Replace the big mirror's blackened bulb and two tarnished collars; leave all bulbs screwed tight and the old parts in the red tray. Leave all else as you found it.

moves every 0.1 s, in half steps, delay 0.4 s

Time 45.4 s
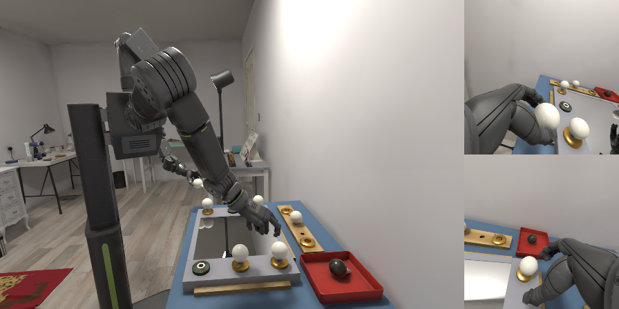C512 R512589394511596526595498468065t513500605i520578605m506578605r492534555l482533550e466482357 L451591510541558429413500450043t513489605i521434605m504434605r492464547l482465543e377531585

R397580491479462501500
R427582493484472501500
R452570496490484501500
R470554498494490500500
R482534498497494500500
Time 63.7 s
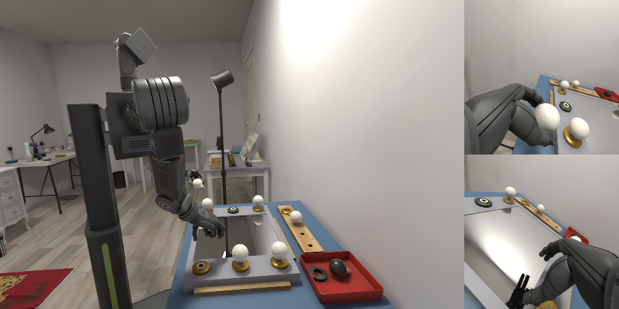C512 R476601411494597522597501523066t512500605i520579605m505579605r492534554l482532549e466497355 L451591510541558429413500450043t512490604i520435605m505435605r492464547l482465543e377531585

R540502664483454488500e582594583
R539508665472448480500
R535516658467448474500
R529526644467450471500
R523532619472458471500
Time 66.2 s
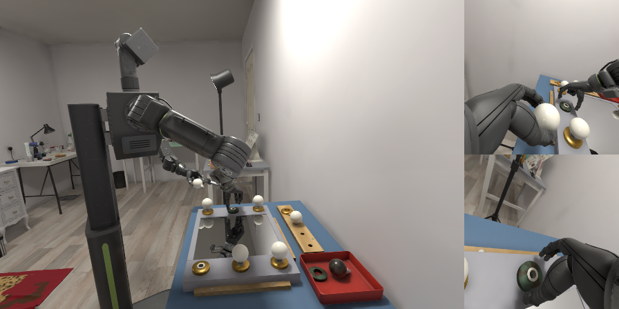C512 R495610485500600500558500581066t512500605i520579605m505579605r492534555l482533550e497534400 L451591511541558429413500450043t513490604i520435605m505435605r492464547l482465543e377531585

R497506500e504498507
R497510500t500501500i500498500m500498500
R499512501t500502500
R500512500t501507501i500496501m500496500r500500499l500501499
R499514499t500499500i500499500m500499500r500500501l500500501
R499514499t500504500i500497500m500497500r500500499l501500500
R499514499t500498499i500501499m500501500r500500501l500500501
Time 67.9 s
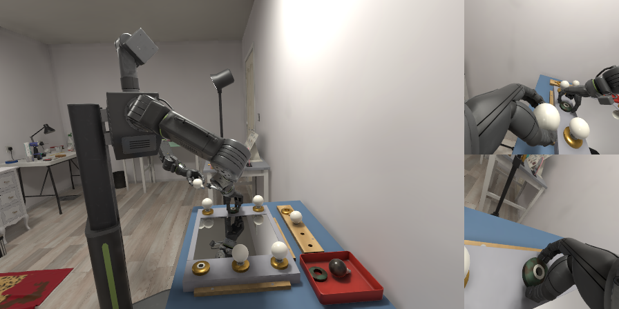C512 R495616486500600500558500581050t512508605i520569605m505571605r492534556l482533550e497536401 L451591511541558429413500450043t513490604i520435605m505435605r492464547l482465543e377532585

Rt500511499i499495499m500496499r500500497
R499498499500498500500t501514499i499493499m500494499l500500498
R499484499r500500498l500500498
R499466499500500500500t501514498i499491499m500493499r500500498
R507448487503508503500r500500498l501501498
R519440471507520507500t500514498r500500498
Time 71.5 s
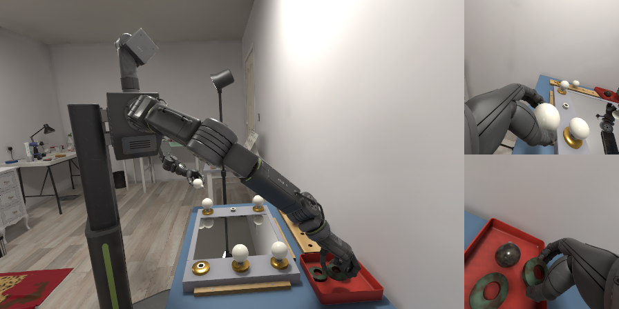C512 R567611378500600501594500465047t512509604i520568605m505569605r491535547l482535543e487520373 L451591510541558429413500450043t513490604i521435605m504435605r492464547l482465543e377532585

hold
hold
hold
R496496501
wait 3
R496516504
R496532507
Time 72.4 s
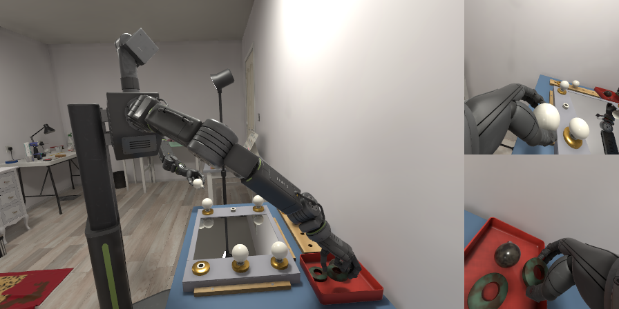C512 R567611378500600500594500465047t512509604i520568605m505569605r491535547l482535543e487520373 L451591510541558429413500450043t513490604i521435605m504435605r492464547l482465543e377532585

R494546508
R496546507 Lt500480497i498509499m501508499
R497542503
R497534503t501511499i499494500m500495499
R497524500t500504500i500498500m500498500
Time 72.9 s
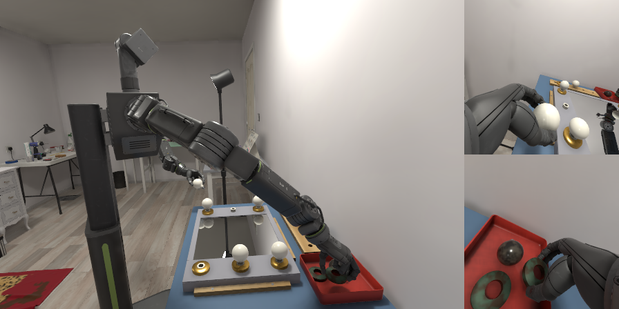C512 R567615379500600500594500465047t512509604i520568605m505569605r491535547l482535543e488523376 L451591510541558429413500450043t513490604i521435605m504435605r492464547l482465543e377532585

R497516500t500499500i500501500m500501500 Lt502481497m500510497
Rt500499500i500501500m500501500
Rt500498500i500502500m500502500
Rt500498500i500502500m500503500
Rt500497500i500504500m500504500
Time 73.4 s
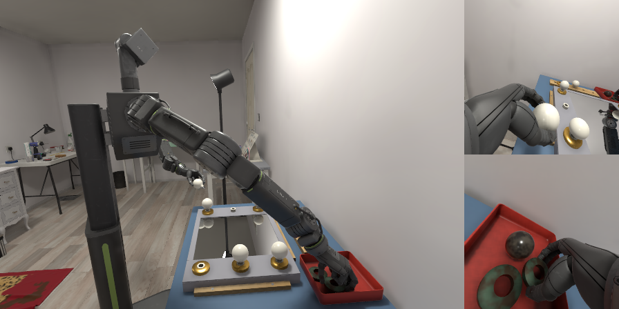C512 R567623379500600500594500465049t512507605i520569605m505569605r491535547l482535543e489528380 L451591510541558429413500450043t512490604i520434605m505434605r492464547l482465543e377532585

Rr500500501l500500501
Rt500499500r500499505l500499504
R497486500r500499504
R497466500l500499502
R499444501r500498503l501498503
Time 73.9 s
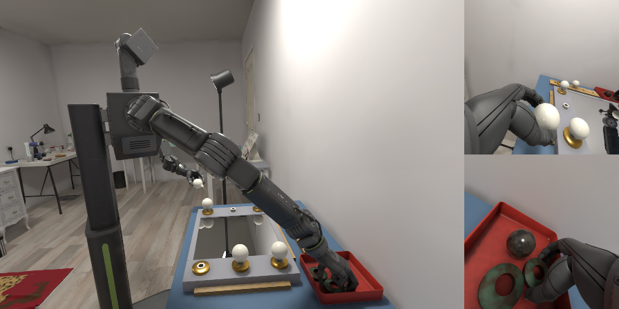C512 R567623379500600500594500465056t512505605i520573605m505573605r491535547l482535543e489529380 L451591510541558429413500450043t512490604i520434605m505435605r492464547l482465543e377532585

R497430503l501499503
R497424517506500497500t500496500i500505500m500505500l501499502
R493420539514498495500r500500502l500500501
R491424575526496492500l500500501
R488436609534492489500i500501500m500501500r500501501
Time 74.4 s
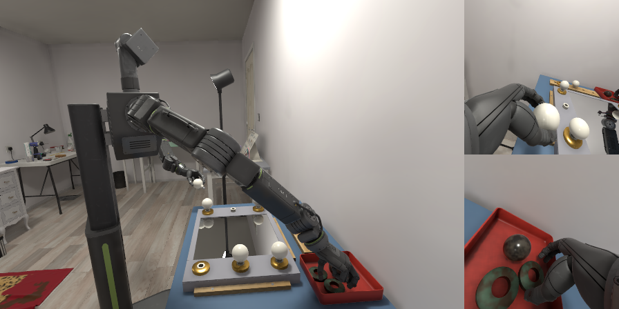C512 R567616379500600500594500465057t512504605i520574605m505574605r491533553l482532548e488524376 L451591510541558429413500450043t512490604i520434605m505435605r492464547l482465543e377532585

R486452635538490488500r500501501l500501501
R485468650543488487500e507496504
R485480655541488488500
R485488658537488490500
R485494661527488494500
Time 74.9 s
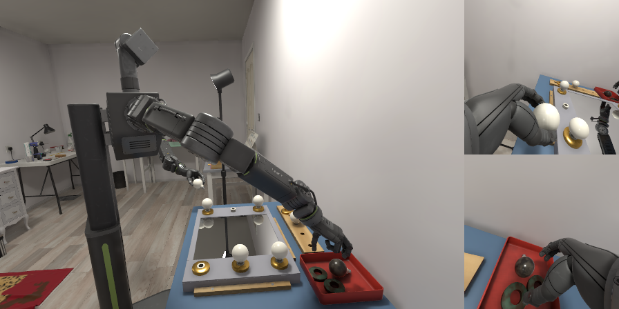C512 R566603392505599514595500468066t512500605i520579605m505579605r492533555l482532550e485516370 L451591510541558429413500450043t512490604i520434605m505435605r492464547l482465543e377532585

R485496661516488496500
R486498662503488500500
R488500664489488503500
R489504665476488504500e555538610
R489510665466488505500e558534633
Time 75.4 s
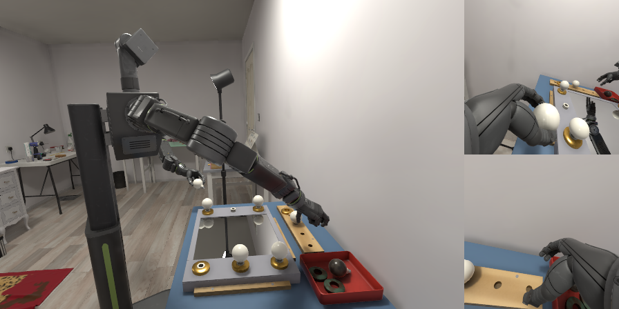C512 R564599426510592539597500476066t512500605i520579605m505579605r492534555l482533550e487518372 L451591510541558429413500450043t512490604i520434605m505435605r492464547l482465543e377532585

R488522661462488506500e552534653
R488534653459490506500e539534665
R488544633463492505500
R489550607467494503500
R491548578476496501500
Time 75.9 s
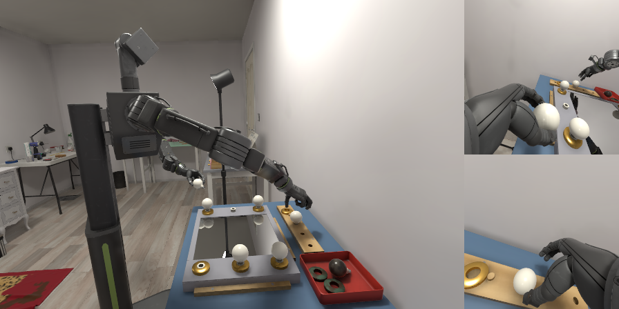C512 R561601463504597525599500485066t512500605i520579605m505579605r492534555l482533550e499528397 L451591510541558429413500450043t512490604i520434605m505435605r492464547l482465543e377532585

R493542551483496500500
R496532531489498500500
R497522517
R497512508497500500500
R497506503
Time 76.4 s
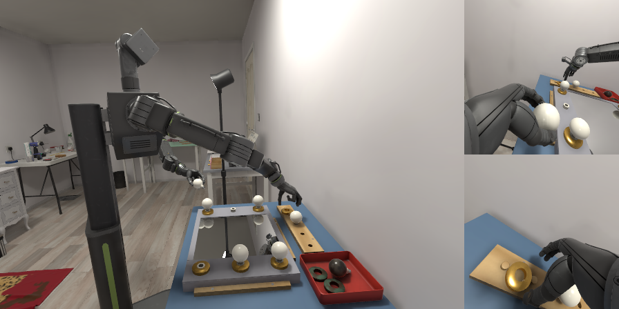C512 R560610484500600504599501489066t512500605i520579605m505579605r492534555l482533550e501534423 L451591511541558429413500450043t512490604i520434605m505435605r492464547l482465543e377532585

hold
hold
hold
hold
hold
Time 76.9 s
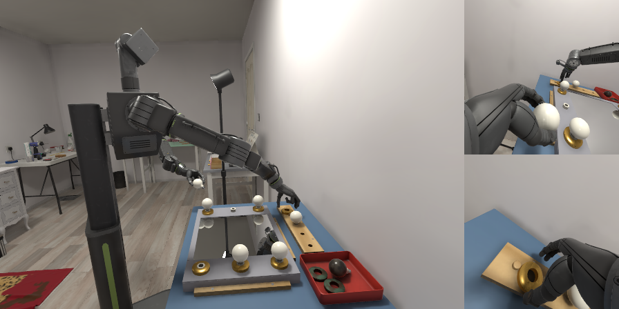C512 R559615488500600500600500490066t512500605i520579605m505579605r492534555l482533550e499537432 L451591511541558429413500450043t512490604i520434605m505435605r492464547l482465543e377532585

R500498497 Lt503481497i500510498
R502498496
hold
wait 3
R500502497
R502508496
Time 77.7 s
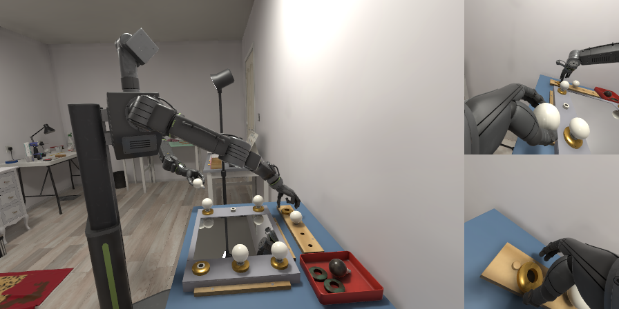C512 R559615487500600500600500490066t512500605i520579605m505579605r492534555l482533550e499537432 L451591511541558429413500450043t514490605i521435605m505435605r492464547l482465543e377532585

R502512496t500502500i500499500m500499500 Lt500481497i499509499m499509498
R500512497t501507500i500496500m500496500r500500499l501500499
R499512499t500501500i500499500m500499500r500500501l501500500
R497512497i500499500m500499500r500500501
R496514498t500498500
R497514497
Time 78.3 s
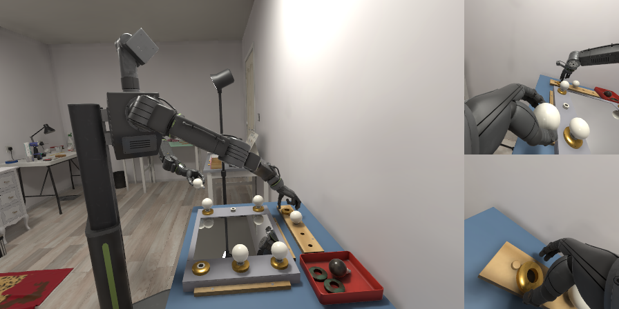C512 R560616487500600500600500490064t512501605i520578605m505578605r492534555l482533550e499537432 L451591511541558429413500450043t514490604i521435605m505435605r492464547l482465543e377532585

R499514499
R499512499
R499508499t500505500i500495500m500495500
R499498499t500510500i500489500m500490500
Rt500503500i500498500m500497500r500500499
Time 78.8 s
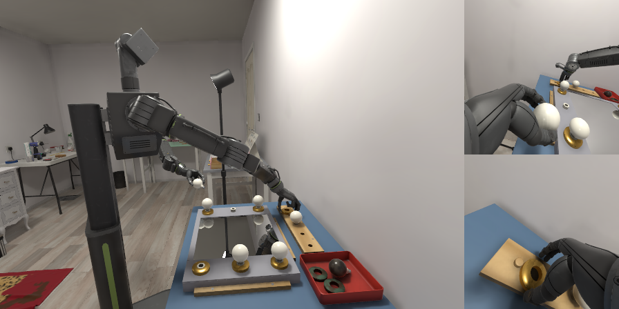C512 R560619487500600500600500490062t513502605i520577605m505577605r492534556l482533550e498539434 L451591511541558429413500450043t513490604i521435605m505435605r492464547l482465543e377532585

Rt500507500i499497500m500494500r500500498l500500498
Rt501508500i499497500r500500497
Rt501509500i500495500m500496500l500500498
Rt501509499i500495500m500496500r500500498l501500498
Rt501510499i500495500r500500498
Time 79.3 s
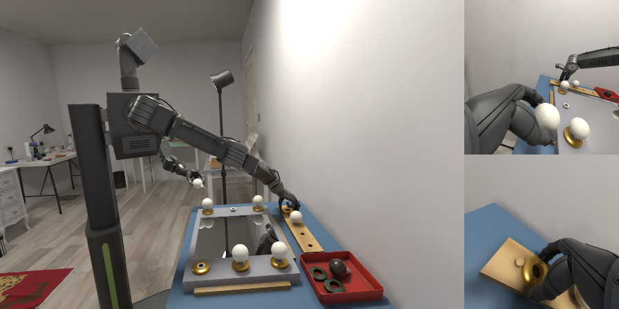C512 R560620487500600500600500490051t513507605i520571605m505571605r492534556l482533550e497540435 L451591511541558429413500450043t513490604i521435605m505435605r492464547l482465543e377532585

Rt501514498i499493499m500494499r500500498l500500498
R499498499500498500500r500500498l500500498
R499486499t500514499i499491500m500493499r500500498
R497468497500500500500r500500498l500500498
R494444497503500500500
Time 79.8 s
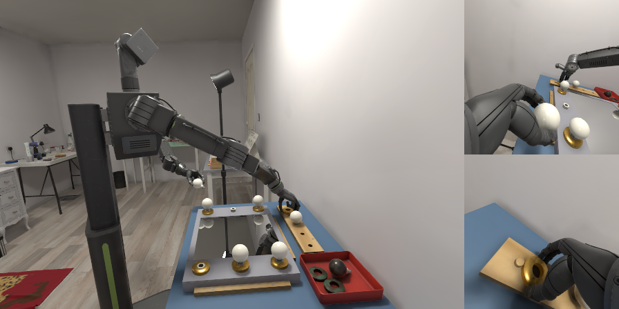C512 R560620487500600500600500490048t513509605i520570605m505569605r492533552l483533547e497540435 L451591511541558429413500450043t513490604i521435605m505435605r492464547l482465543e377532585

R489428497507498499500
R477408497516490499500t502515498r500501498l500501499
R463388494524484499500e522448396
R438386490537470501500
R408398488554456504500
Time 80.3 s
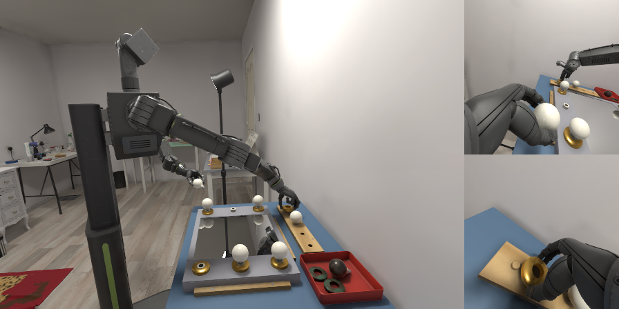C512 R560614487500600501600500491047t512509605i520569606m505569605r492533549l482533544e499538432 L451591511541558429413500450043t513490604i521435605m505435605r492464547l482465543e377532585

R380428487561442508500
R362456488561432514500r500501499l500501499 Lt500480497i498509499m501509498
R352478492542428512500
R349492498517426506500e482472440
R349506501487428493500e496476476
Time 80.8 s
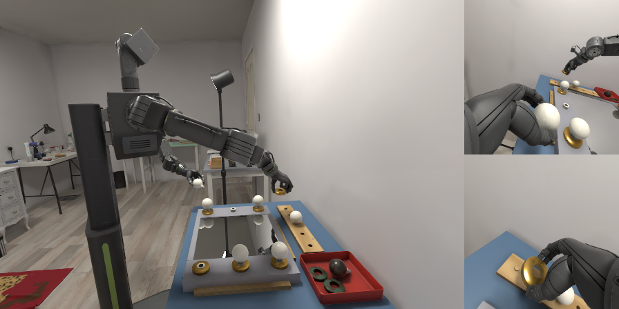C512 R549593486498597524600500509047t513509604i520570606m505569605r492534548l482534543e502529409 L451591511541558429413500450043t513490604i521435605m505435605r492464547l482465543e377532585

R350522505464430477500r499501500e508490509
R363544504456438465500e511514531
R385564504458450462500
R414576502467464468500
R438576501477476475500
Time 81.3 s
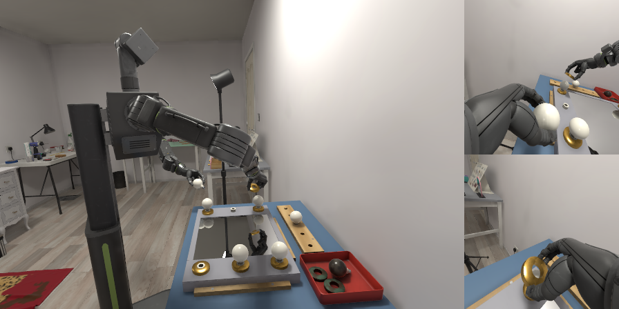C512 R515590486479593529580499561047t513509604i520570606m505569605r492535547l482535542e496523389 L451591510541558429413500450043t512490604i520434605m506435605r492464547l482465543e377532585

R459564500485484484500
R472550499492490488500
R483534500496494493500
R490522498497496494500
R494512500
